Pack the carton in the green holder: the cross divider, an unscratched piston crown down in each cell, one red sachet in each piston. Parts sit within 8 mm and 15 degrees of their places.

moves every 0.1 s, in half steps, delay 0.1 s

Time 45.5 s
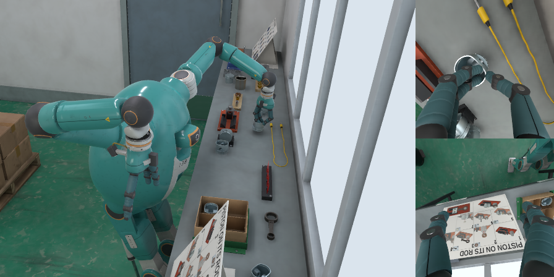C529 R465657460499600500530500595126t500425646i512574647m488574647e401622490 L582724705502599511575506434003t500509645i512489646m488488646e516639726

L496422484499532504500
L491432467499536504500
L487452449499538504500
L483468436499536504500
L480484428497536505500
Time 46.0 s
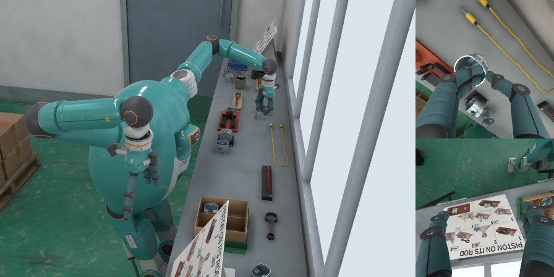C529 R465657460499600500530500595126t500425646i512574647m488574647e401622490 L580706698501600509552507415003t500509645i512489646m488488646e513638727

L479492424497538505500
L479498424499536504500
L479500422498536502500
L477500424496536503500
L477500424497536505500e531486478
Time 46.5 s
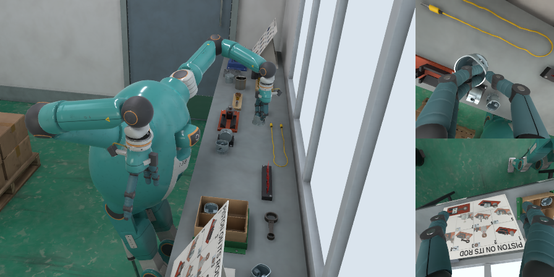C529 R465657460499600500530500595126t500425646i512574647m488574647e401622490 L574704677501600507519507402003t500509645i512489646m488488646e519636724

L479500424496536503500
L479498424498538502500
L477500424498538502500
L479500424496536503500
L479500424496536503500
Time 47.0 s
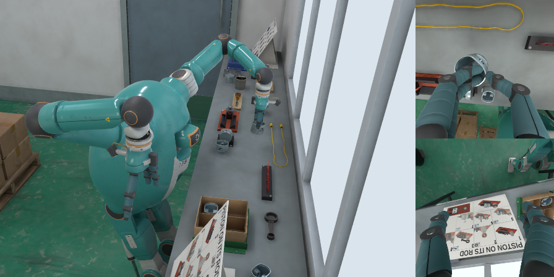C529 R465657460499600500530500595126t500425646i512574647m488574647e401622490 L568704656501600505484505401003t500509645i512489646m488488646e528633716

L479498424496536503500t500478487i500521489
L479500424496536503500e540482454
L479500424496538503500
L479498424498538500500
L477498424498536500500
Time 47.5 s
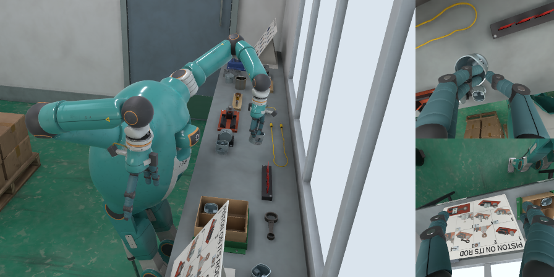C529 R465657460499600500530500595126t500425646i512574647m488574647e401622490 L562704636500600502451502413003t500509644i512489646m488488646e540629704

L479500424496536501500
L480500426496536501500
L480500426496536501500e531490435
L479498424496538501500e529490431
L479498424498538500500e529496429
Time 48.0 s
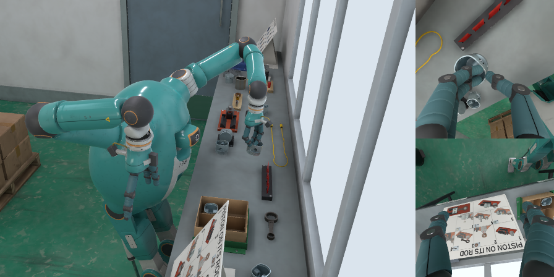C529 R465657460499600500530500595126t500425646i512574647m488574647e401622490 L556704615499600500424499435003t500509644i512489646m488488646e551627687

L479500424498536500500e527500430
L479500424496536501500e520498429
L479500424496536501500
L479498424496536499500
L479500424496538499500
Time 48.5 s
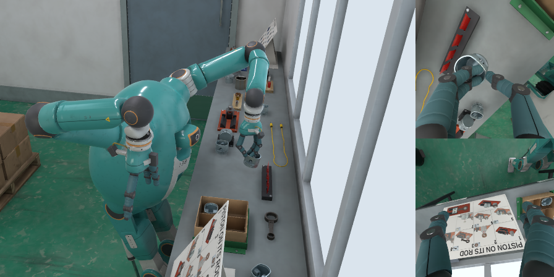C529 R465657460499600500530500595126t500425646i512574647m488574647e401622490 L550704594499600498406498465003t500509644i512489646m488488646e557626667

L479500424496538499500
L480500426498536498500
L480498426498536498500e500506427
L479498424496536499500e496504430
L477498422496536499500e495510432
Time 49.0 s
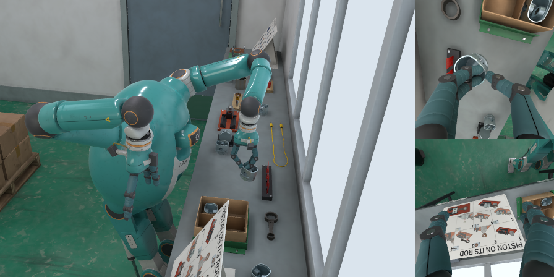C529 R465657460499600500530500595126t500425646i512574647m488574647e401622490 L544704573499600496400499500003t500509644i512489646m488488646e559629647

L479500424496538499500e490512431
L479500424496538499500
L479500424496536499500
L479500424495536497500
L479500424495536497500
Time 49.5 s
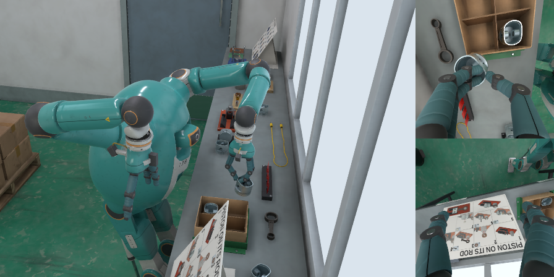C529 R465657460499600500530500595126t500425646i512574647m488574647e401622490 L537704552497600493406500535003t500509644i512489646m488488646e556633628

L477500424495536497500
L477502424495536497500
L480506426495536497500
L482508430495534497500
L486512445497528496500
